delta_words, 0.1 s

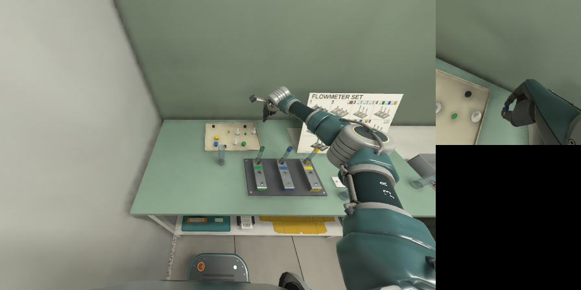R 255 525 625, 1 100 0, 23 0 97, 0, tips 15 37 125, 16 59 125, 7 44 67, -10 41 60, -21 40 54. Base. Camera 1477, 0 77 64, 100 0 0

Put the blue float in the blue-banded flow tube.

R up 3t501507497i501493498m500500500r500500500l500500500 B500500500
